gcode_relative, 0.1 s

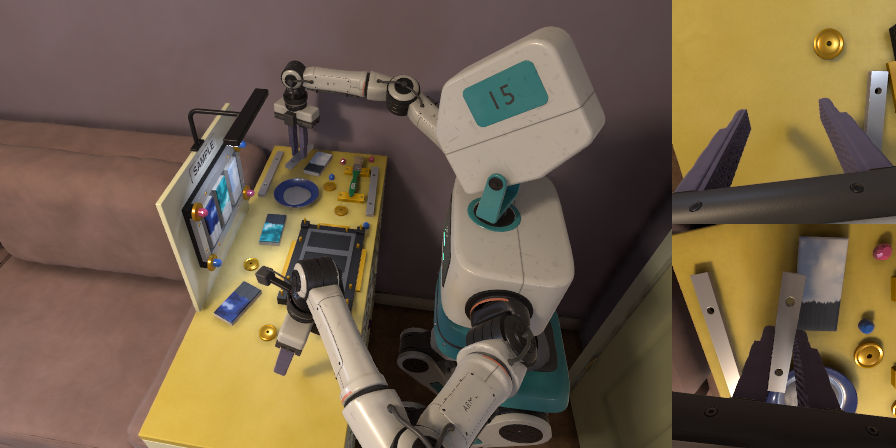R 591 -425 71, 1 -1 -100, -95 30 -1, 21. L 432 254 83, 26 -2 -97, -8 -100 0, 75. Base. Camera 241 694 884, 15 -71 -69, -98 -20 0

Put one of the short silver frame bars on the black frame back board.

T1 G91 G1 X-12.0 Y19.0 Z1.5 A-0.2 B0.2 C-5.3 S0.0
